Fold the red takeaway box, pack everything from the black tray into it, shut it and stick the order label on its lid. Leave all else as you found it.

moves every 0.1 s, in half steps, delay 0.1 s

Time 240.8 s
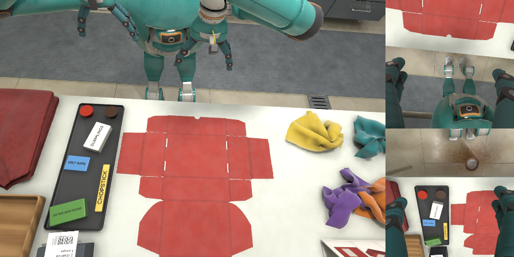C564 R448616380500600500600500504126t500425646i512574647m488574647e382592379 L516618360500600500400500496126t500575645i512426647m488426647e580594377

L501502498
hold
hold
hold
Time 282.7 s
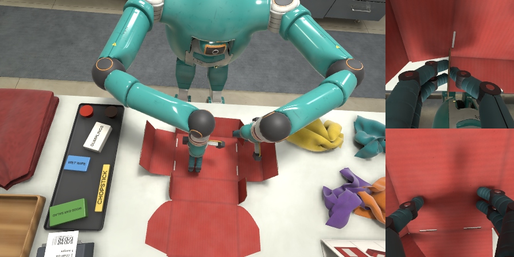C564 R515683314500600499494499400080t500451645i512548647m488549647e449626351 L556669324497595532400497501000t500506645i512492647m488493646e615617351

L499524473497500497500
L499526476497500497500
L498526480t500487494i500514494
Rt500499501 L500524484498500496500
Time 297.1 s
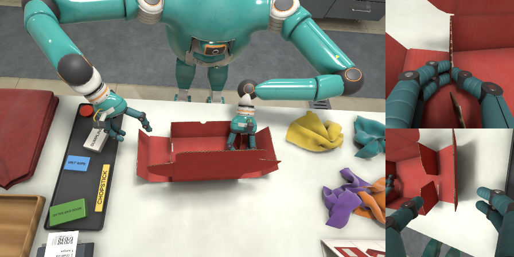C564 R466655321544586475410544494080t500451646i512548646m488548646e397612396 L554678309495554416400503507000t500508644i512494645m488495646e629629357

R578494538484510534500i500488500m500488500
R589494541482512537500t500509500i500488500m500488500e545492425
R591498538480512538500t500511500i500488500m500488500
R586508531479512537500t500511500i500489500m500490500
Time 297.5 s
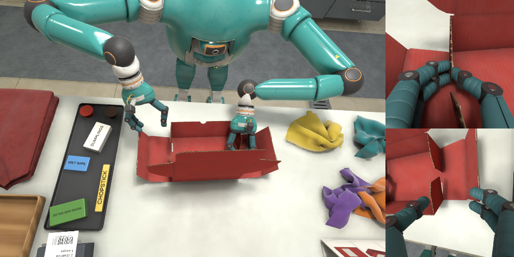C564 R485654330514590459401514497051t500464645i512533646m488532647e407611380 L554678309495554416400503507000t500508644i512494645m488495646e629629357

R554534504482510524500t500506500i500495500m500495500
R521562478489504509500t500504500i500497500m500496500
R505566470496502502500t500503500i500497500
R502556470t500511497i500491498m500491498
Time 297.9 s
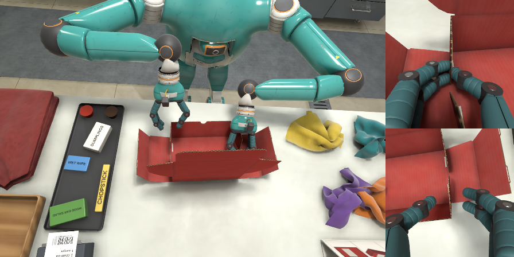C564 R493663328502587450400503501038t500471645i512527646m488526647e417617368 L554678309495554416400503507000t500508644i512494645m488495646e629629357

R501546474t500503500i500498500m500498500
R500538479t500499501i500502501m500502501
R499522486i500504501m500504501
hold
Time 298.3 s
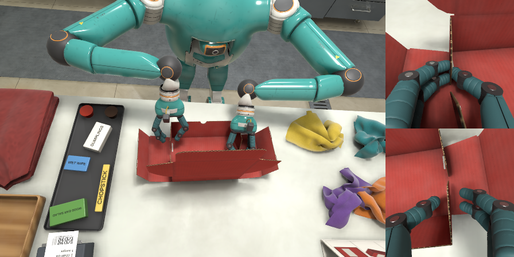C564 R493672323502587450400503501032t500475645i512524647m488524647e418622367 L554678309495554416400503507000t500508644i512494645m488495646e629629357

hold
Rt500499500
Rt500504500i500496500m500496500 Lt500477486i500517492m500521488
Rt500505500i500495500m500495500 Lt500480489i500514494m500519490
Rt500505500i500495500m500495500 Lt500482490i500513494m500517491
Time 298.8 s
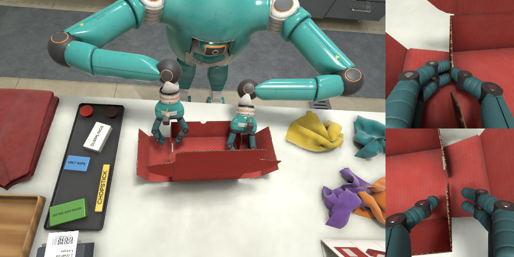C564 R493672323502587450400503501031t500476645i512524647m488524647e418622367 L554678309495554416400503507000t500508644i512494645m488495646e629629357

Rt500505500i500495500m500495500 Lt500483491i500512495m500516492
Rt500505500i500495500m500495500 Lt500484492i500511495m500515492
Rt500505500i500495500m500495500 Lt500485493i500510496m500514493
Rt500505500i500495500m500495500
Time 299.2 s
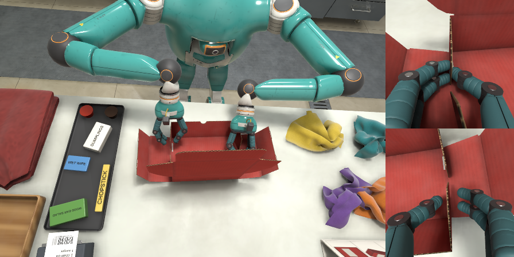C564 R493672323502587450400503501019t500482645i512518647m488518647e418622367 L554678309495554416400503507000t500508645i512494645m488495646e629629357

Rt500505500i500495500m500495500 Lt500486493i500509496m500513493
Rt500505500i500495500m500495500
Rt500505500i500495500m500495500
Rt500505500i500495500m500495500
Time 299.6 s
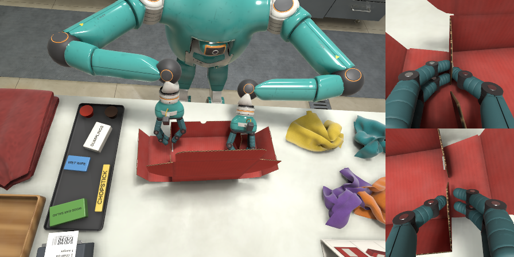C564 R493672323502587450400503501007t500488645i512512647m488512647e418622367 L554678309495554416400503507000t500508645i512494645m488495646e629629357

Rt500505500i500495500m500495500
Rt500504500i500495500m500494500
R506502500504500501500t500503498i500497498m500497498 L503506497507498498500
R508502499509502502500t500508495i500494496m500494496 L503504497513498498500
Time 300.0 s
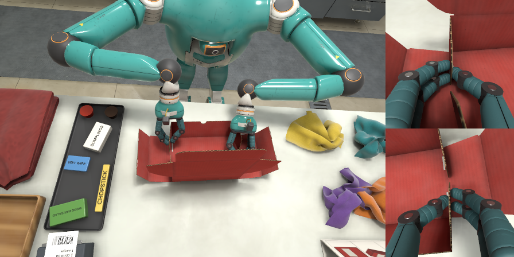C564 R493672323502587451400503501000t500492646i512508647m488508647e418622367 L554678309496555417400503507000t500508645i512494645m488495646e629629357

R507504498512502502500t500514492i500490495m500490494e515494489 L501504496515498497500
R505506497516502500500m500489495 L501504496514498499500
R505506497517502499500 L500504497513498500500
R507508498518502500500i500492497 L503504497513498500500
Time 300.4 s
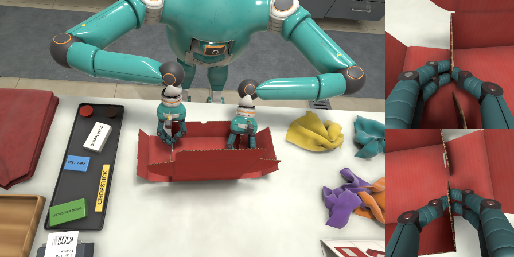C564 R494673323501592461400502503000t500493644i512506646m488508646e421621365 L554678309497563422400502506000t500508645i512494645m488495646e629627357

R507508498518502500500 Li500508497
R505508497518504500500m500488495 L501504498506498500500e498490499
R505508497518504500500 L500504497504498501500
R505508497518502500500
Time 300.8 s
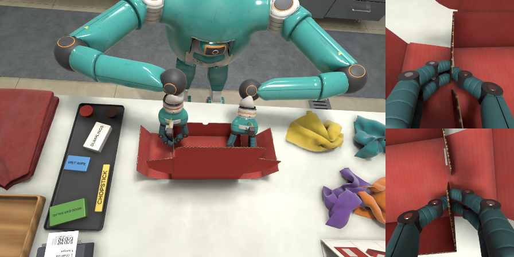C564 R496674322499597474400501506000t500493644i512506646m488508646e425621362 L554678309497565424400501505000t500508645i512494645m488495647e628625357

R504508498517502501500
R504508498516502500500 L501504498502498501500
R504508498513502498500 L500504500
R503506500510502498500
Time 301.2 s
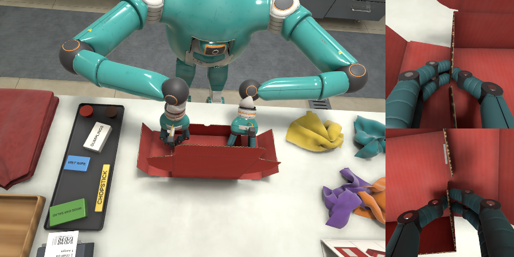C564 R497676322499599485400500507000t500493644i512506646m488508646e428622360 L554678308497565424400500504000t500508645i512495645m488495647e628625357

R502504501506502500500
hold
hold
L500504500492498501500
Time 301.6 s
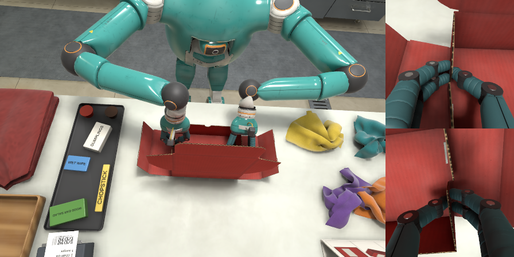C564 R497676323499599488400500508000t500493644i512506646m488508646e428622360 L554678309497565424400500504000t500508645i512495645m488495647e628625357

L502506501486496501500
L502508501487496500500
L500510503487496500500
L500512503488496498500
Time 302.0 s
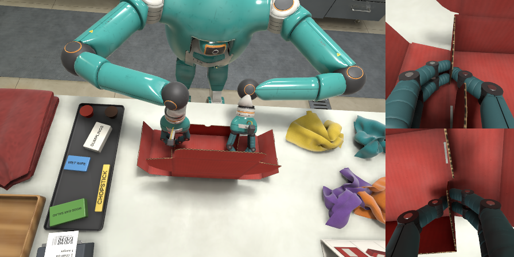C564 R497676323499599488400500508000t500493644i512506646m488508646e428622360 L554677308498558419400499502000t500508645i512495645m488495646e628627357

R500504497 L500516503490498499500
L500516503491498498500m500512495
hold
hold
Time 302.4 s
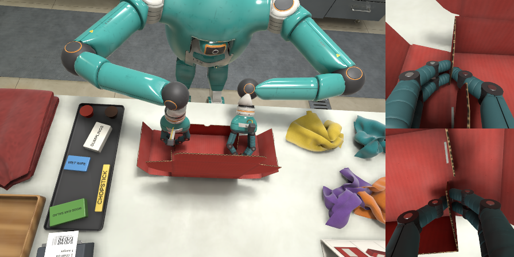C564 R497676323499599488400500508000t500493644i512506646m488509647e428622360 L554677309497557418400499503000t500508645i512495645m488494646e628628357

Rt500509496i500495498m500490496
R500504500500500500500t500503499i500498500m500496499
Rt500499500i500501500m500501500
Rt500498500i500502500m500502500
Rt500497500i500503500m500503500
Rt500496500i500504500m500504500
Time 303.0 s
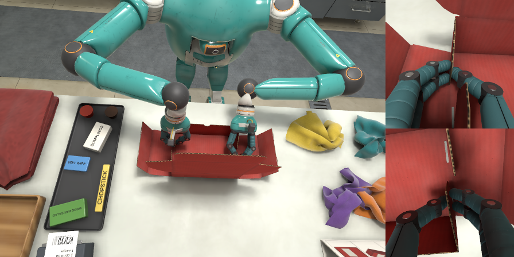C564 R497676323499599489400500508002t500491645i512508646m488511647e428623360 L554677309497557418400499503000t500508645i512495646m488494647e628628357

R500500497t500487500i500513500m500511499
Rt500485501i500516501m500513500
hold
Rt500494500
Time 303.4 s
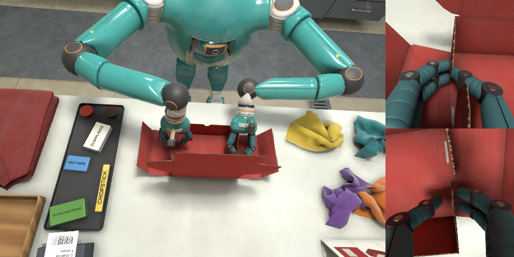C564 R497676323499599488400500508029t500476646i512522647m488523647e428623360 L554677309497557418400498503000t500508645i512495646m488494647e628628357

Rt500497500i500503500
hold
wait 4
R497502497
hold
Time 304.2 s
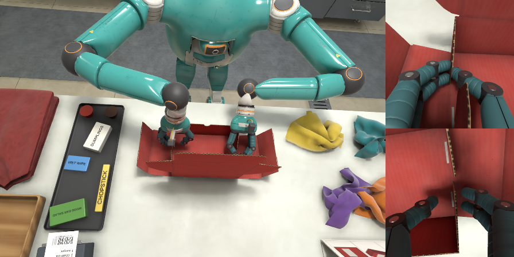C564 R497676322499599488400500508034t500474646i512525647m488525647e428623360 L554677309497557418400499503000t500508645i512495646m488494647e628628357

hold
hold
hold
R500500500
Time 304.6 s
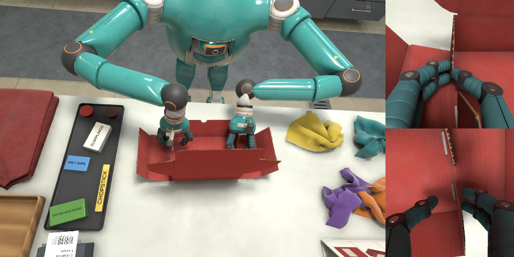C564 R496676322499599488400500508034t500474646i512525647m488525647e428623360 L554678309498555417400500502000t500508645i512494646m488494647e627629356

hold
R496494505486498501500
R492488509469496500500
R490486512459496499500
R490486512457496501500
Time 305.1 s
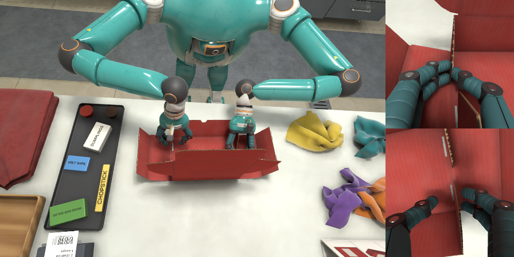C564 R495675323500596473400501506034t500474646i512525647m488525647e423621363 L554678309499555417400500501000t500508645i512494646m488494647e627629356

R491488511460496500500
R492490509467498498500
R496494505480498499500
Lm500513494
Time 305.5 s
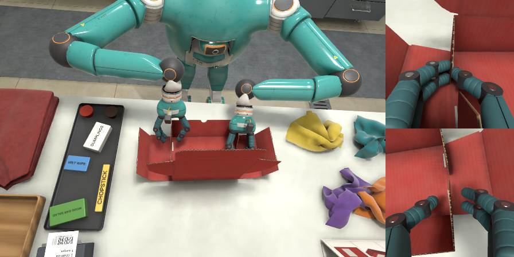C564 R493671325502585447400503503034t500474646i512525647m488525647e418621367 L554678309499555417400500501000t500508645i512494646m488494647e627629356

hold
hold
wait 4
R502500501t500505500i500495500m500494500 Lt500484492i500511495m500516493
Lt500483491m500516492
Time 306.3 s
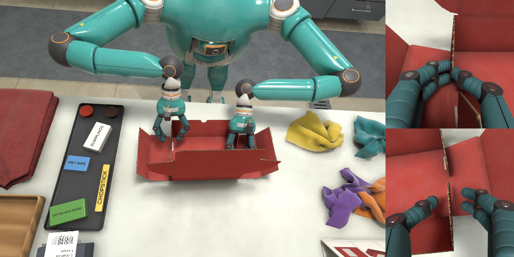C564 R494672325502585447400503502034t500474646i512525647m488525647e418621367 L554678309499555417400500501000t500508645i512495645m488495647e627629356

Rt500505500i500495500m500494500
Rt500505500i500495500m500494500
Rt500505500i500495500m500494500
Rt500505500i500495500m500494500
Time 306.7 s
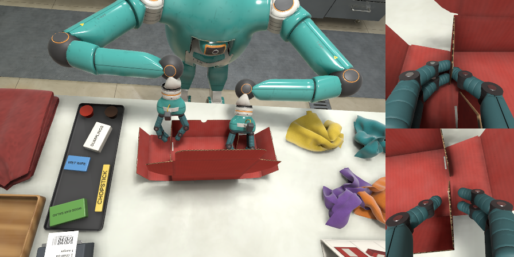C564 R494671325502585447400503502020t500481646i512519647m488517647e418621367 L554678309499555417400500501000t500508645i512495645m488495646e627629356

Rt500505500i500495500m500494500
Rt500505500i500495500m500494500
Rt500505500i500495500m500494500
Rt500505500i500495500m500494500
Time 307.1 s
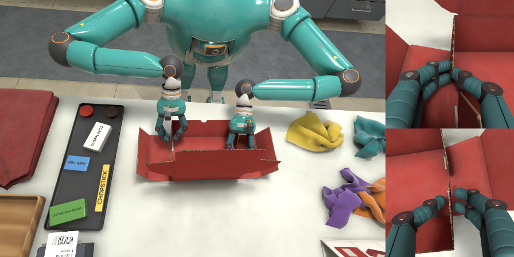C564 R494671325502585447400503502008t500487646i512513647m488510647e418621367 L554678309499555417400500501000t500508645i512495645m488495646e627629356

Rt500505500i500495500m500495500
Rt500505500i500494500m500498499
Rt500501500i500499500m500497499 L501504496501500498500
Rt500507496i500496497m500491496 L502500494508500499500
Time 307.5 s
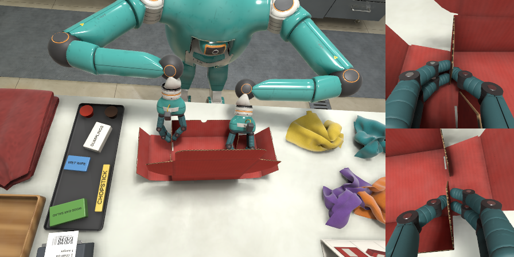C564 R494671325502585447400503502000t500491646i512507647m488508648e418621367 L554678309499555417400500501000t500508645i512495645m488495646e627629356

R500502497503500500500t500513493i500491495m500486494 L502494491514498499500
R501502493510500501500t500518489i500487493m500482491 L502488488518498500500
R502502488516500500500t500517491m500483492 L502486488524500502500
R502504486518498500500 L502484488528500501500
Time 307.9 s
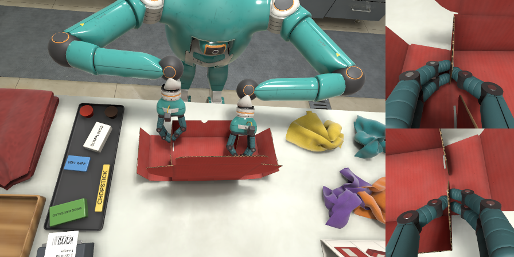C564 R494672324501587451400503502000t500493645i512506645m488506647e419621366 L554677307499565424400499501000t500508645i512495645m488495646e628624357

R502506486523498501500i500488495e513492490 L500484487528500501500
R500508484526498501500e515492489 L500486484530500502500
R503510484526498501500 L502486486528500501500
R503510484527498502500 L500488484526500501500
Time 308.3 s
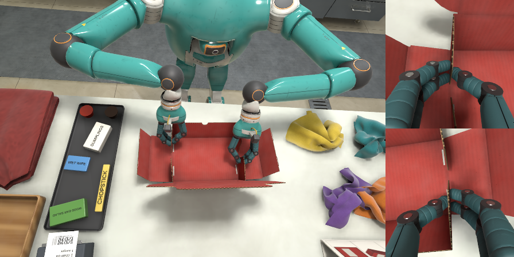C564 R494673321501595470400501501000t500493645i512506645m488506647e423620364 L554673305498582442400498500000t500508645i512495645m488495646e627619356

R502510486526498501500 L500492484523500501500e488484495
R500510487524498499500 L502494488520500501500e490482497
R500510487521498500500 L502496491516500500500e494490498
R501510490517500501500
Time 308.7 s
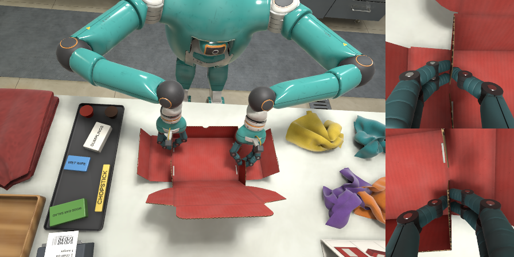C564 R494675319501599486400501500000t500492645i512506645m488506647e427621360 L554671303498589454400497500000t500508645i512495645m488495647e625616356

R501508493512500502500
L500502500
R500502500503500500500
hold
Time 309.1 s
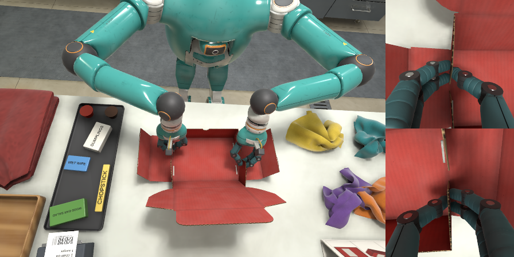C564 R494676318500600494400500500000t500492645i512506646m488506647e429622359 L554671303498590456400497500000t500508645i512495645m488495646e625616355

hold
Lt500490496i500506498m500509496
Lt500499500i500501500m500501500
Lt500501500i500499500m500499500
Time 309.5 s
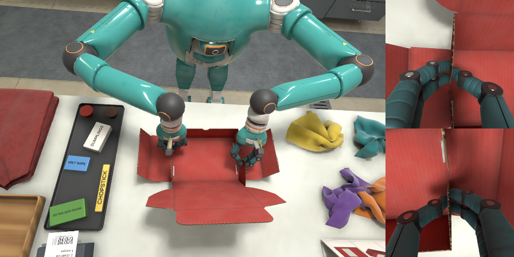C564 R495676318500600494400500500000t500492645i512506646m488506647e430622359 L554671303498590456400497500000t500509645i512494646m488494647e625616355

Lt500502500i500497500m500498500
Lt500503499i500496499m500497499
Lt500507499i500493500m500490499
Lt500514500i500486501m500484500
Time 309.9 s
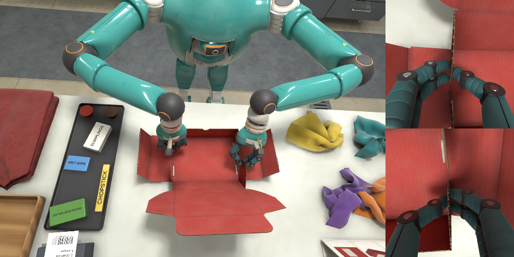C564 R494676318500600494400500500000t500492645i512506646m488506647e430622359 L554671303498590456400497500006t500513645i512490645m488490646e625616355

Lt500511500m500487500
Lt500506501i500491501
Lm500497500
hold
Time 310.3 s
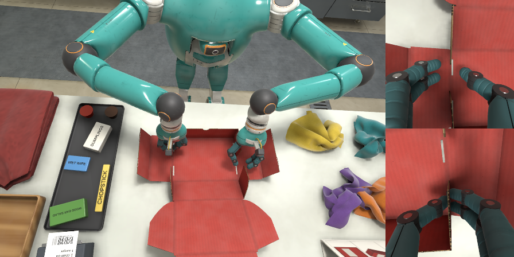C564 R494676318500600494400500500000t500492645i512506646m488506647e430622359 L554671303498590456400497500029t500524646i512478647m488477646e625616355

Rt500517491i500489495m500483491
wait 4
L499498502
hold
hold
hold
L501484477516500500500
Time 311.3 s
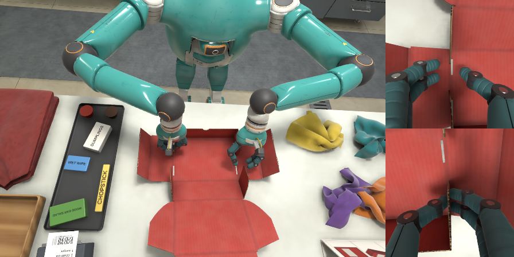C564 R494676318500600494400500500000t500492645i512506646m488506647e429622359 L554671303498590456400497500029t500524646i512477647m488477646e625616355

L502468454533498499500
L500462448538498498500
L499464449537500500500
L501480459531500500500
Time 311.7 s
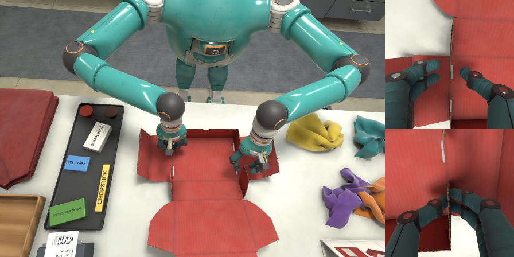C564 R494676318500600494400500500000t500492645i512506646m488506647e430622359 L554664293498598481400497499029t500524646i512477647m488477646e613613351

L501504472520498498500
L501510483508498499500
hold
hold
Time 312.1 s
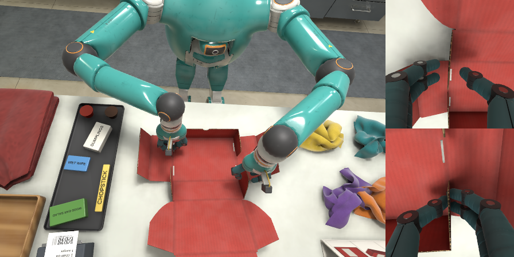C564 R494676318500600494400500500000t500492645i512506646m488506647e430622359 L554664289497600491400497498029t500524646i512477647m488477646e606614349

hold
Lt500494500i500505500m500504500
hold
Lt500494500i500505500m500505500
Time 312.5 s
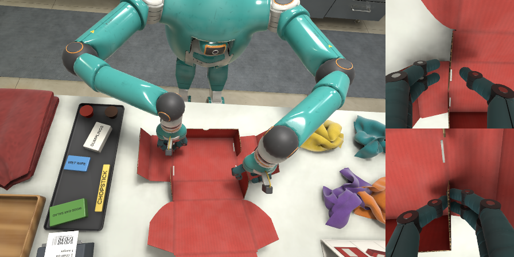C564 R494676318500600494400500500000t500492645i512506646m488506647e429622359 L554664289498600491400497498024t500521646i512480647m488479646e606614349

Lt500494500i500505500m500505500
Lt500494500i500505500m500504500
Lt500494500i500505500m500505500
Ri500490496 Lt500494500i500505500m500505500
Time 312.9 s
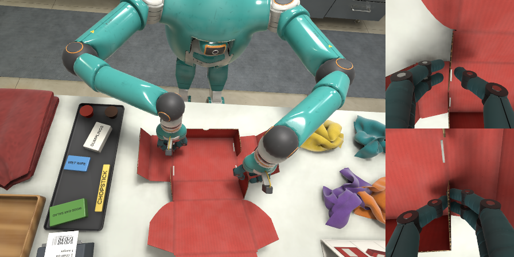C564 R494676318500600494400500500000t500492645i512506646m488506647e429622359 L554664289498600491400497498011t500513646i512485647m488484646e606614349

Lt500494500i500505500m500505500
Lt500494500i500505500m500505500
Li500505500m500505500
L499500504496500499500t500499500i500501500m500505500
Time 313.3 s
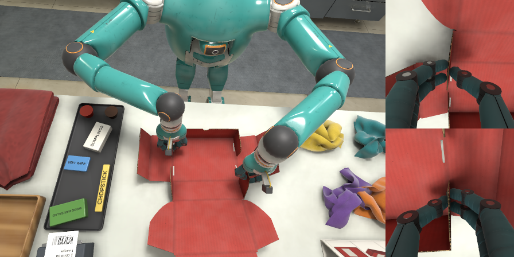C564 R494676318500600494400500500000t500493645i512506646m488506647e429622359 L554664289498600491400497498000t500507646i512491647m488490647e606614349

L498500512487500500500t500494497i500505498m500504498
L499502517480500499500t500484491i500512494m500510495
L499502520476500498500t500476485i500518490m500516491
L498502524470498498500t500475485i500519490m500518491
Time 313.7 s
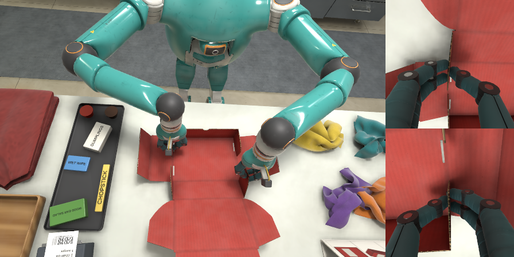C564 R494676318500600494400500500000t500493645i512506646m488506647e429622359 L554664292499598479400499498000t500505645i512492647m488491646e613613351

L497504529466498497500
L497506531464500499500
L497508531462500499500t500477486
L497512531462498499500
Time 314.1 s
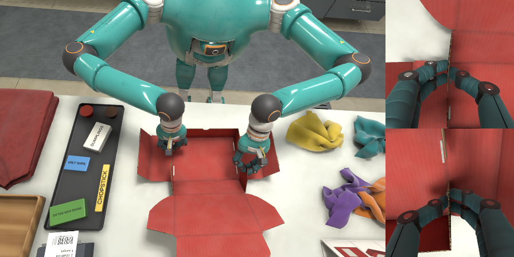C564 R494676318500600494400500500000t500493645i512506646m488506647e429622359 L554665297501589454400500497000t500505645i512492646m488492646e622613354

L495514530462498499500
L497518529463498497500
L495518527464498499500
L495518525466498500500
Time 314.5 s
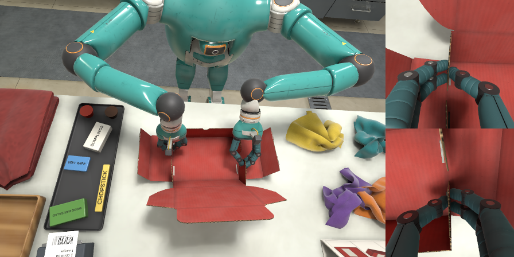C564 R494676318500600494400500500000t500493645i512506646m488506647e429622359 L553668303504572430400501495000t500505645i512492646m488492646e623617355

L498518521469498500500e488524492
L499516517473500498500
L497514513477500499500
L498510509484498500500
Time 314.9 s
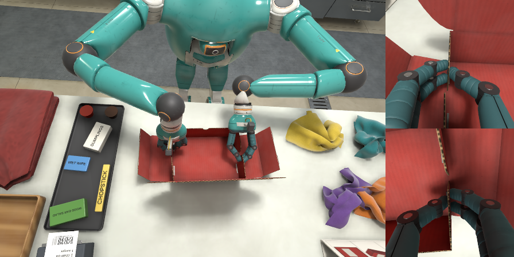C564 R494676318500600494400500500000t500493645i512506646m488506647e429622359 L553672307505552415400500494000t500505645i512492646m488492646e621622353

Rm500482491
L499502502
hold
L500500500500502500500
